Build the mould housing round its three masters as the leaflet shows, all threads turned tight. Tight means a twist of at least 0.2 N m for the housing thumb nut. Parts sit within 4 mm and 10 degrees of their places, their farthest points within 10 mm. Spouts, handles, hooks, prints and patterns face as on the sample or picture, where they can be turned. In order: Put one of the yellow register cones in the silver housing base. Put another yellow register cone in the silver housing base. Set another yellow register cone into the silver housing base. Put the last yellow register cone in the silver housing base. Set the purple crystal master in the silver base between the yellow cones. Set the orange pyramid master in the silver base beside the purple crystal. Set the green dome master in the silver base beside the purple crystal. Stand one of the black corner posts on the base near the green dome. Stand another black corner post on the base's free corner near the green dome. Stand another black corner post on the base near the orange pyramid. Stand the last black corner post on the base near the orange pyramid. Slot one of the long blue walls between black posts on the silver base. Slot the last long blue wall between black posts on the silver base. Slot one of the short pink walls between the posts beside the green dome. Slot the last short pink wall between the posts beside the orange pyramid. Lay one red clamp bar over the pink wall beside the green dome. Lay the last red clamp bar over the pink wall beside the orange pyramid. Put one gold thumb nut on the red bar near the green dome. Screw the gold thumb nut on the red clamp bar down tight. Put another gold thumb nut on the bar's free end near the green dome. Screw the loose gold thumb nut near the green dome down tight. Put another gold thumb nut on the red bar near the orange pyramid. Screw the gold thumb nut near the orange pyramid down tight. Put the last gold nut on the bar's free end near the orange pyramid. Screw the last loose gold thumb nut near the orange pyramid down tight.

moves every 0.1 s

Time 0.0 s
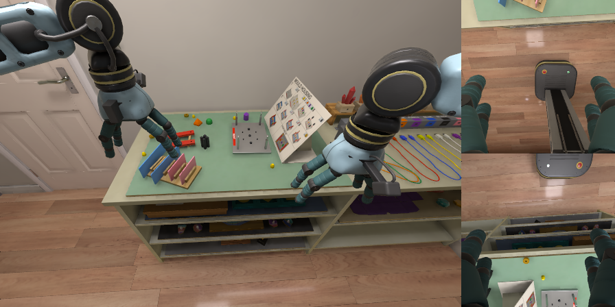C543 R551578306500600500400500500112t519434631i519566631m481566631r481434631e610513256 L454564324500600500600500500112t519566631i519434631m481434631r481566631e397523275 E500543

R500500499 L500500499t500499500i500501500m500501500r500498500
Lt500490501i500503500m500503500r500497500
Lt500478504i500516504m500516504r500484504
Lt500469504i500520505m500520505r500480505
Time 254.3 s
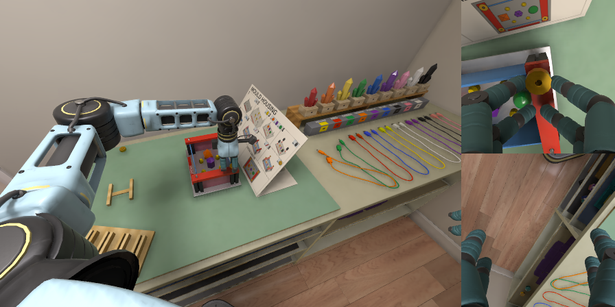C545 R619583277500600500424500565112t519434631i519566631m481566631r481434631e617524200 L498622356500600500512500401023t519520631i519481631m481490628r481510628e428557325 E527545

L502500511500573501500r500498499e510498503
L504500510500573500500t500492498i500512496m500500499r500500499e510498503
L506500508500569500500e511500503
L505500505500548500500i500511496m500498501r500501501
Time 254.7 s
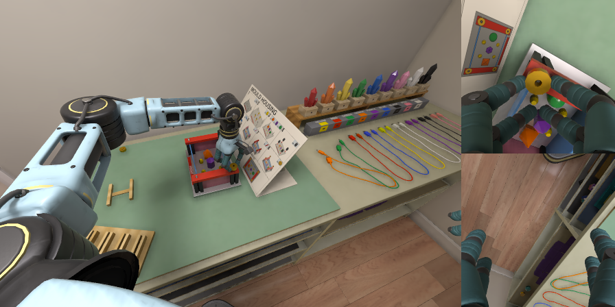C545 R619583277500600500424500565112t519434631i519566631m481566631r481434631e617524200 L499622360500600499430500428023t519520631i519481631m481491627r481509627e431556326 E527545

hold
L500499500501507500500t500491497i501513495m500501500r500499500
L499499499
Lt500492498i501512496m500501500r500500499
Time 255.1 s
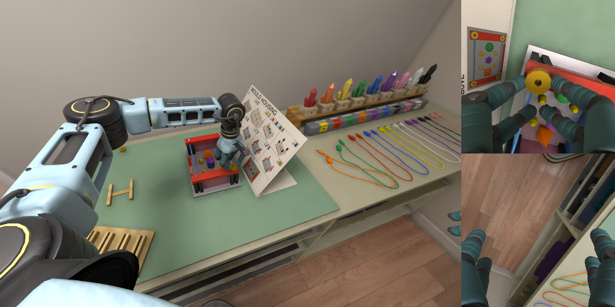C545 R619584277500600500424500565112t519434631i519566631m481566631r481434631e617524200 L500622360500600500417500444023t519519631i519481631m481491628r481509628e432556326 E527545

hold
Lt500495498i500509497m500499500r500501500
L499500499500499500500t500498499i500503499
L499500498500494500500t500501500i500499500
L496500496500475500500t500503500i500497500m500497500r500503501
L494500493500453500500t500504500i500496500m500496500r500504501
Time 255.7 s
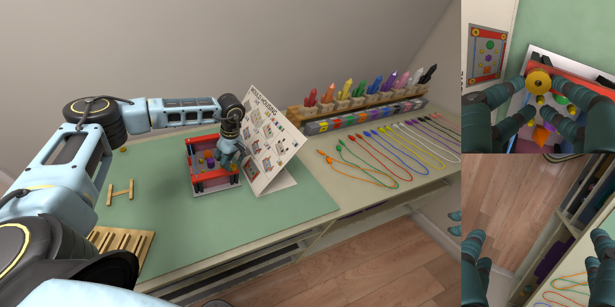C545 R619584277500600500424500565112t519434631i519566631m481566631r481434631e617524200 L500623360500600500423500436027t519521631i519479631m481490628r481510627e431556326 E527545

L493500491500436500500
L495499489500430500500t500501500m500496501r500504501
L497499488500428499500i500500499m500493502r500507502e495497499
L500499488500427500500i500501500m500492503r500508502
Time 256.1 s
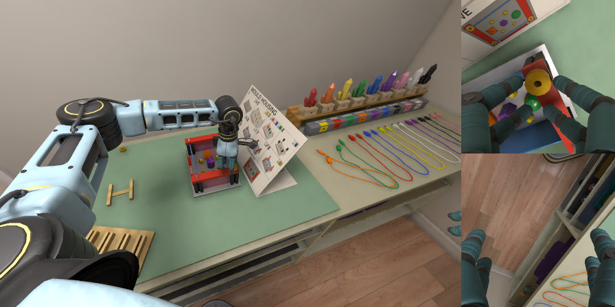C545 R619583277500600500424500565112t519434631i519566631m481566631r481434631e617524200 L498622356500600500494500400032t519524631i519476631m481485628r481515629e429557325 E527545

L502499488500427500500m500493502r500508502
L505499489500427500500m500495501
L507500490500427500500
L509500492500427500500m500498501r500502501
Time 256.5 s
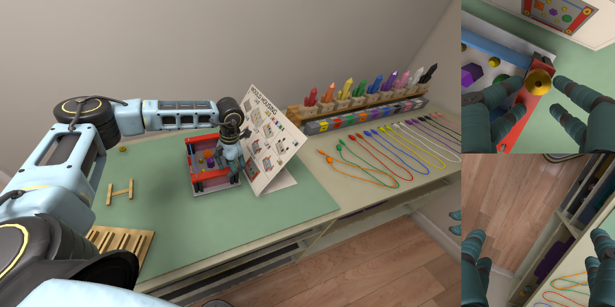C545 R619583277500600500424500565112t519434631i519566631m481566631r481434631e617524200 L500622353500600500574500433031t519524631i519477631m481478630r481522631e429556325 E527545

L510500494500428500500
L510500497500428500500
L511499499500427500500m500499500e511499503
L510499502501427500500e512497503
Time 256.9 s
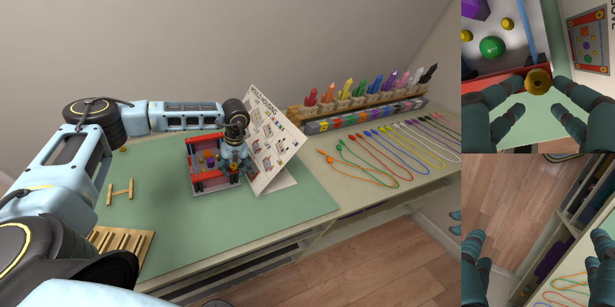C545 R619583277500600500424500565112t519434631i519566631m481566631r481434631e617524200 L504622351500600499599500516031t519524631i519477631m481477631r481523631e432557326 E527545

L510499505501427500500
L508500507500428500500
L506500508500427500500
L504500510500427500500
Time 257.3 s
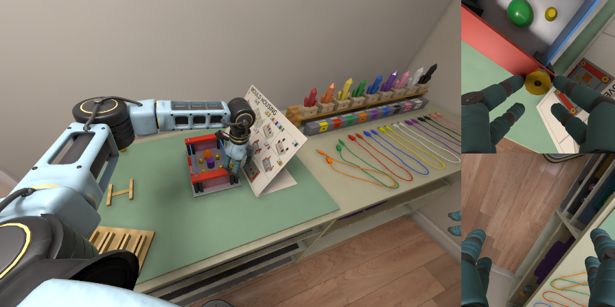C545 R619583277500600500424500565112t519434631i519566631m481566631r481434631e617524200 L507623354500600499549500587031t519524631i519477631m481476631r481524631e436557327 E527545

L501499511500427500500
L499499511500428500500
L496499510501428500500e504500501
L494500509501428500500e500499500
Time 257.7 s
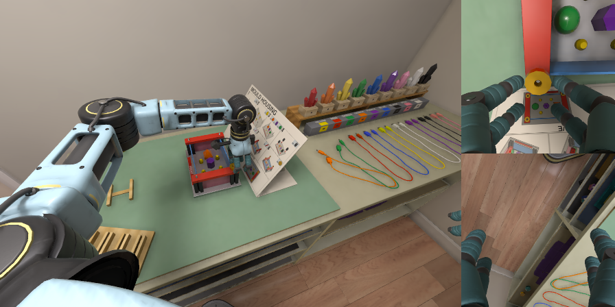C545 R619583277500600500424500565112t519434631i519566631m481566631r481434631e617524200 L507622358500600499462500593031t519524631i519477631m481476631r481524631e437558327 E527545

L492500508501427500500e499499500
L490500506500427500500e495498499
L488499504500427500500
L488499502500432500500
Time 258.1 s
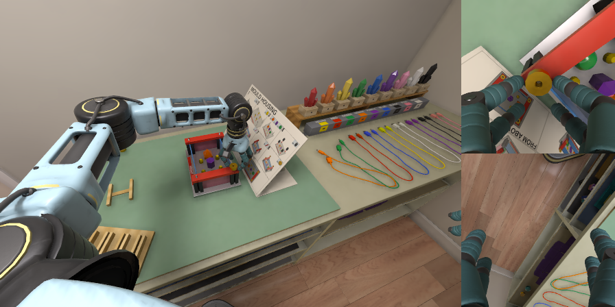C545 R619583277500600500424500565112t519434631i519566631m481566631r481434631e617524200 L504622361500600500404500528031t519524631i519477631m481476631r481524631e436557327 E527545

L491499500500453500500
L495500499500476500500
hold
hold
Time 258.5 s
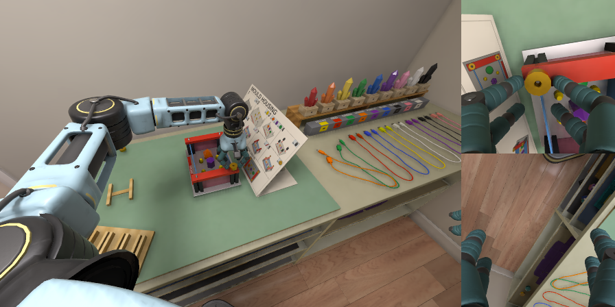C545 R619583277500600500424500565112t519434631i519566631m481566631r481434631e617524200 L502622361500600500401500486031t519524631i519477631m481476631r481524631e434557327 E527545

hold
L500499500500501500500t500495500i500505500m500505500r500494500
L501499500500506500500
L504499499500526500500t500495500i500505500m500505500r500494500
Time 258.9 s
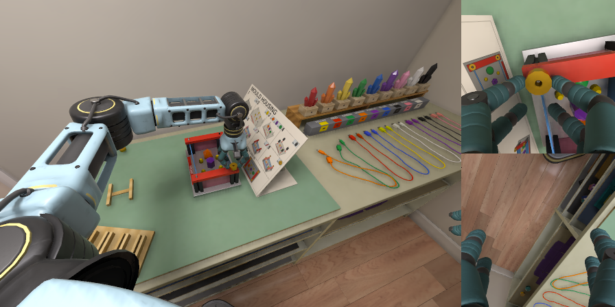C545 R619583277500600500424500565112t519434631i519566631m481566631r481434631e617524200 L502622361500600500401500488026t519521631i519479631m481479631r481520631e434557327 E527545

L507500498500548499500t500501500i500501500m500505500r500494500
L509500497500564499500m500505500
L510500495500570500500t500495498i500508497m500506498r500494497
L509499492501572500500t500483494i500523490m500519491r500480490
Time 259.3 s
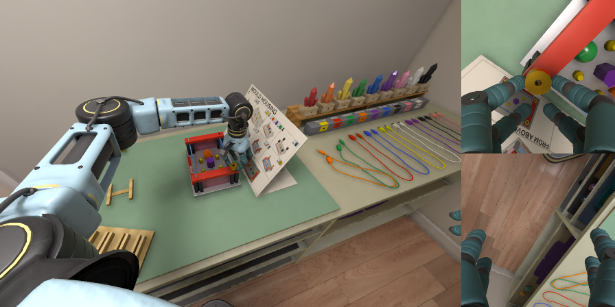C545 R619583277500600500424500565112t519434631i519566631m481566631r481434631e617524200 L505622360500600500415500553026t519521631i519479631m481485631r481514631e436557327 E527545

L507499490501573500500t500475489i500535481m500530482r500470481
L504499488500573500500t499474488i500538478m500529481r500471481e501498500
L502499487500573500500m500524484r500476484e500497500
L499499487500573500500i500538477e498496500
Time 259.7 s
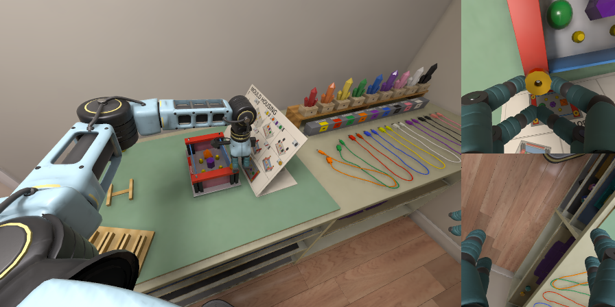C545 R619583277500600500424500565112t519434631i519566631m481566631r481434631e617524200 L508623356500600500500500600021t518518630i519481631m481494626r481504626e437557327 E527545

L496499488500573500500t500475488r500477485
L494498489500573500500
L492499490500573500500
L490499492500573500500
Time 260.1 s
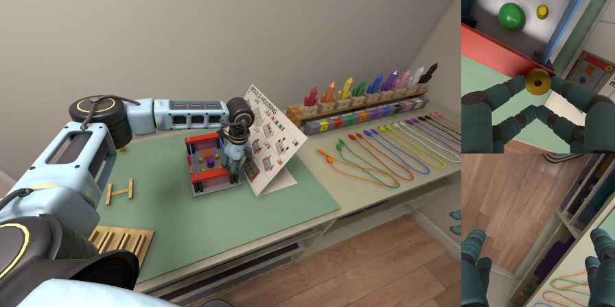C545 R619582277500600500424500565112t519434631i519566631m481566631r481434631e617524200 L506622353500600500571500570021t518518630i519481631m481494626r481504626e434556327 E527545

L489499494500570500500
L490498497500559500500
L492498499500546500500
L493498500500538500500
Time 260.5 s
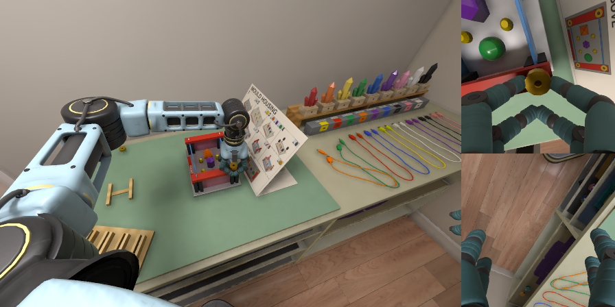C545 R619582277500600500424500565112t519434631i519566631m481566631r481434631e617524200 L503622351500600500600500497021t518518630i519481631m481494627r481504626e431557326 E527545

L494499500500534500500e496495499
L494499501501534500500e497497499
L494499501501533500500e497498499
L495498502500533500500e497500499
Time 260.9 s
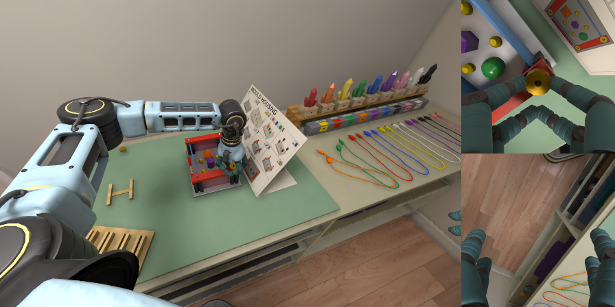C545 R619583277500600500424500565112t519434631i519566631m481566631r481434631e617524200 L501623352500600500590500456021t518518630i519481631m481494627r481504626e430557326 E527545

L495498503500533500500e497500499
L495498503500533500500e497499499
L495498503500533500500e497499499
L496499504500533500500e500500500
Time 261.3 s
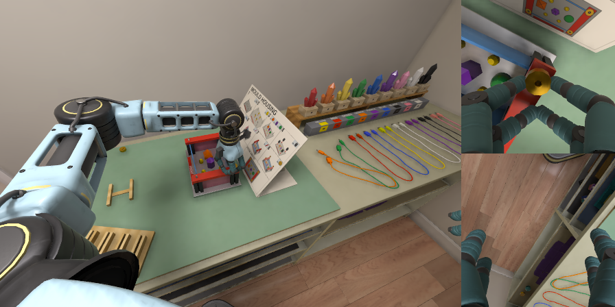C545 R619583277500600500424500565112t519434631i519566631m481566631r481434631e617524200 L499623353500600500565500424021t518518630i519481631m481494627r481504626e429556325 E527545

L497499504500534499500e500500500
L497498505500534499500e500500500
L497499505501533499500e502499501
L498498505501533500500
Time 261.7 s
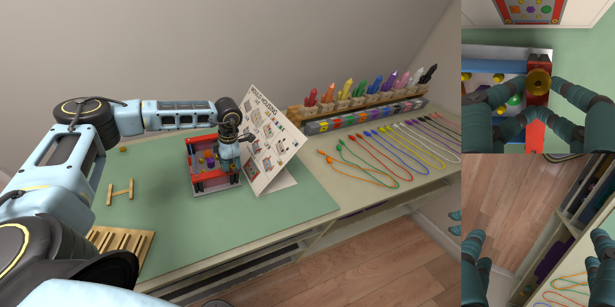C545 R619583277500600500424500565112t519434631i519566631m481566631r481434631e617524200 L498623355500600500534500406021t518518630i519481631m481494627r481504626e428556325 E527545

L499498505501533500500
L499498505500533500500i499538477r500477484
L500498505500533500500
L501498505500533500500i499538477
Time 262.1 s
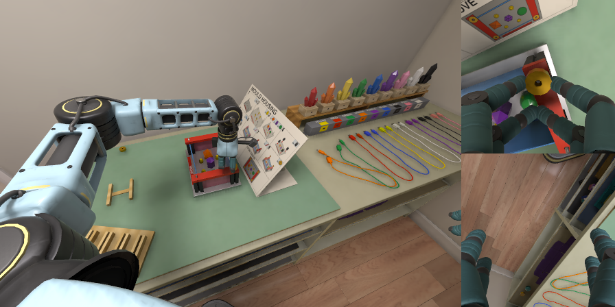C545 R619583277500600500424500565112t519434631i519566631m481566631r481434631e617524200 L498622357500600500488500401021t518518630i519481631m481494627r481504626e429556325 E527545

L501498505500533500500i499538477
L502498504500533499500i499538477
L502499504500533499500i499538477
L503498504500533500500i499538477
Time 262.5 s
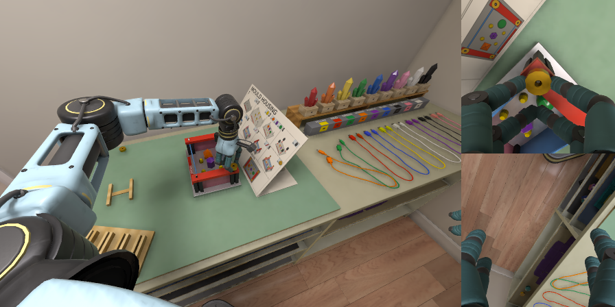C545 R619583277500600500424500565112t519434631i519566631m481566631r481434631e617524200 L499622359500600500449500414021t518518630i519481631m481494627r481504626e430556326 E527545

L503498504500534500500i498538477
L504498503500534500500i498538477
L504498503500531499500i498538477
L503498501500521500500i498538477
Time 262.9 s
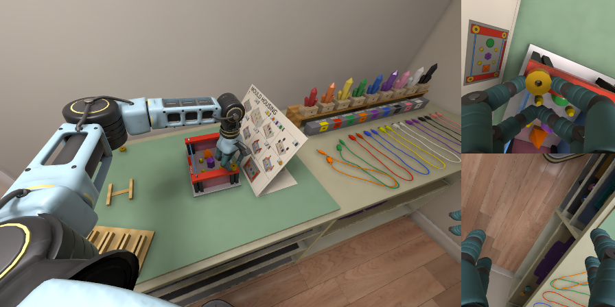C545 R619583277500600500424500565112t519434631i519566631m481566631r481434631e617524200 L500622360500600500422500437021t518519630i519481631m481494627r481504626e432557326 E527545

L501498500500511500500i498538477
Li498538477
Li498538477
Li498538477
Lt500481492i498530485m500518489r500482489
Lt500493498i499511497m500507497r500494497
Lt500501500i500499500m500499500r500501500
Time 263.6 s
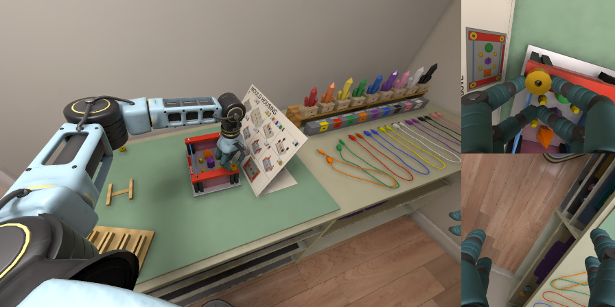C545 R619583277500600500424500565112t519434631i519566631m481566631r481434631e617524200 L500622360500600500416500445023t518519630i519481631m481493627r481505627e432557326 E527545

Lt500503500i500497500m500497500r500503500
Lt500504500i500496500m500496500r500504500
hold
Li500499500m500496501r500504501
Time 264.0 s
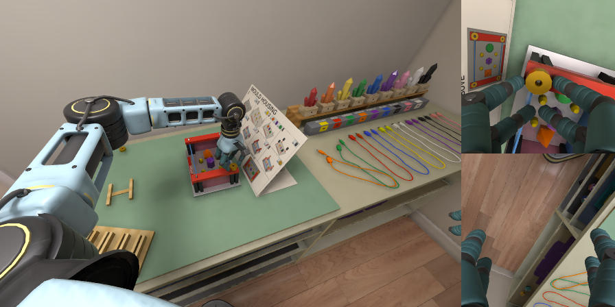C545 R619583277500600500424500565112t519434631i519566631m481566631r481434631e617524200 L500622360500600500416500445031t518523631i519477631m481489627r481508627e432557326 E527545

Lt500499500m500492502r500510503
L499500499500496500500t500499500m500490503r500512503
L496500497500477500500m500491503r500511503e499497500
L494500494500456499500t500501501m500494502r500508502
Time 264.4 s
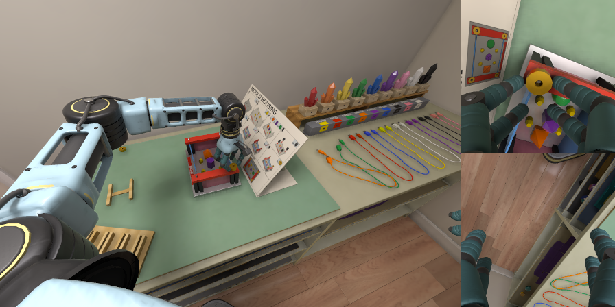C545 R619583277500600500424500565112t519434631i519566631m481566631r481434631e617524200 L500622360500600500426500433030t518523631i519477631m481480630r481520630e432556326 E527545

L493499491500441499500m500496501
L494499489500436500500
L497499488500435500500
L499499488500434500500
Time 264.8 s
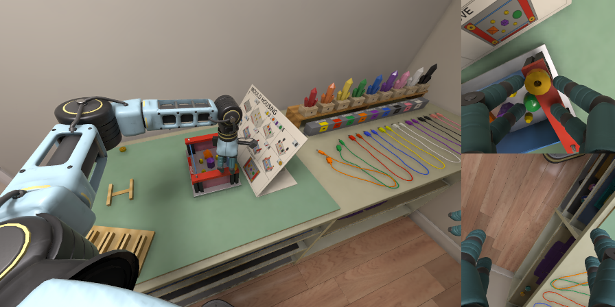C545 R619583277500600500424500565112t519434631i519566631m481566631r481434631e617524200 L498622356500600500495500400031t518524632i519477631m481477631r481523631e429556325 E527545

L501499489500434500500e499497500
L503499489500434500500
L505499490500435500500
L507499491500435499500i500499500
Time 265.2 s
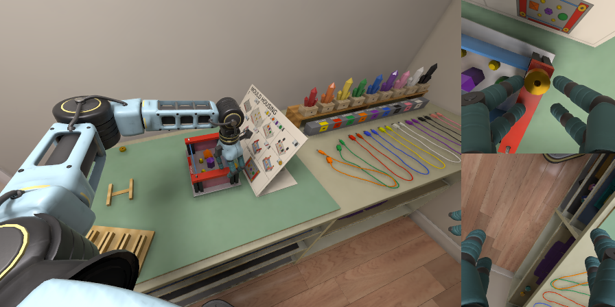C545 R619583277500600500424500565112t519434631i519566631m481566631r481434631e617524200 L500622353500600500569500427031t518524632i519477631m481477631r481523631e428556325 E527545

L508499493500434499500
L508500495500434499500
L509500497500434500500
L510500499499435500500
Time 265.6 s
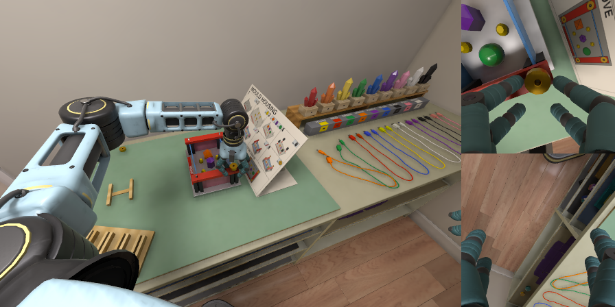C545 R619583277500600500424500565112t519434631i519566631m481566631r481434631e617524200 L503622351500600500600500500032t518524632i519476631m481477631r481523631e430557326 E527545

L510499501499435500500e511498503
L509499503500434500500
L508499505500434500500
L506500506500438500500
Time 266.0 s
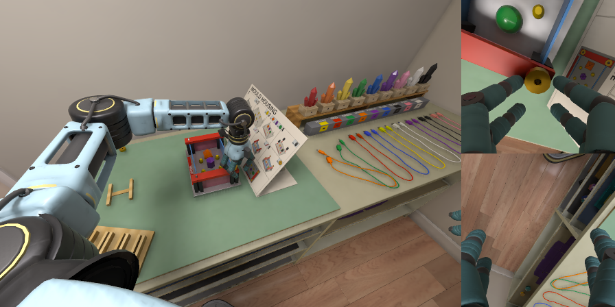C545 R619583277500600500424500565112t519434631i519566631m481566631r481434631e617524200 L506622353500600500569500572032t518524632i519476631m481477631r481523631e434556327 E527545

L504500504500457500500
hold
hold
hold
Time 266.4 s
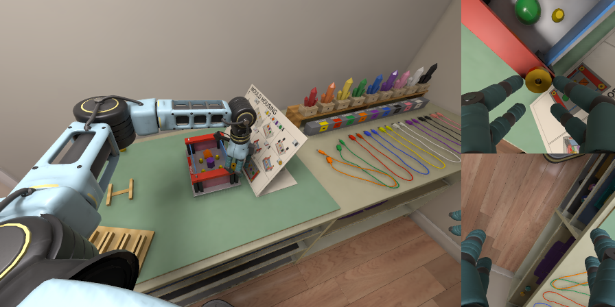C545 R619583277500600500424500565112t519434631i519566631m481566631r481434631e617524200 L507622354500600500547500589032t518524632i519476631m481477631r481523631e436557327 E527545

hold
Lt500494499i500505500m500504500r500495500
hold
Lt500494500i500505500m500504500r500495500
Lt500501500i500501500m500504500r500495500
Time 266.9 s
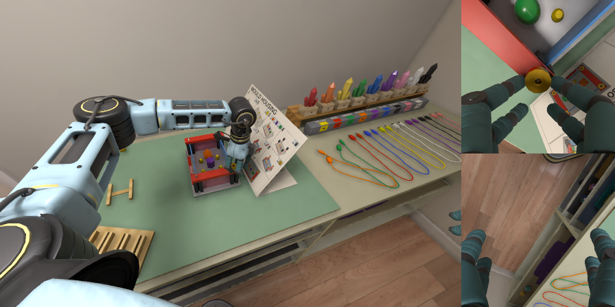C545 R619583277500600500424500565112t519434631i519566631m481566631r481434631e617524200 L507622354500600500547500588025t518520632i519479632m481481631r481518631e436557327 E527545

Lm500504500r500495500
Lt500501499m500504500
Lt500493498i500509497m500506498r500494498
Lt500483494i500524490m500520491r500480490
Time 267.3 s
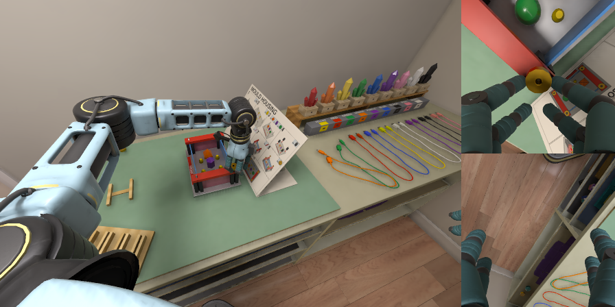C545 R619583277500600500424500565112t519434631i519566631m481566631r481434631e617524200 L507622354500600500547500588024t518520631i519480631m481487630r481512630e436557327 E527545

L499499500t500475489i500536481m500530482r500469481
Lt500474488i500538478m500528482r500472481
Lt500474488i500539477r500476484e502493501
Re500499502 L499499499e503482501
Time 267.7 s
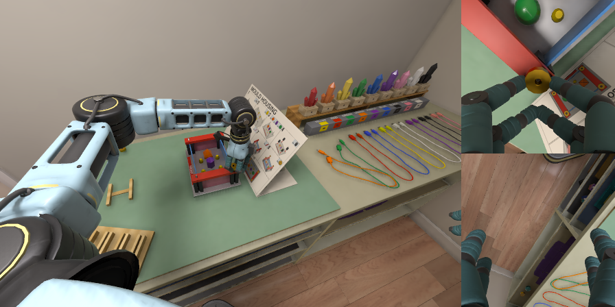C545 R619583277500600500424500565112t519434631i519566631m481566631r481434631e617524200 L507622354500600500547500588021t518518630i519481631m481494627r481504626e436556327 E527545

Le505473500
Le509469500
Le511469499
Le513469498
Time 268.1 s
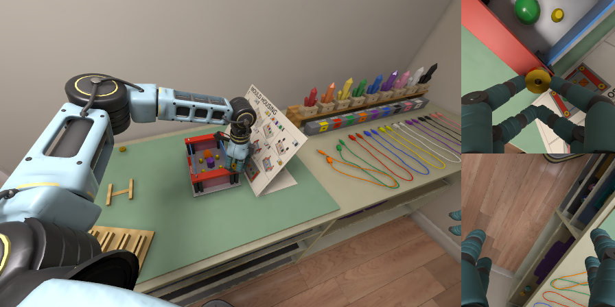C545 R619583277500600500424500565112t519434631i519566631m481566631r481434631e617524200 L507622354500600500547500588021t518518630i519481631m481494627r481504626e438546327 E527545

L498499498500507500500e509475497
L496499497500519500500
L495499496500528500500
L494500496501533500500
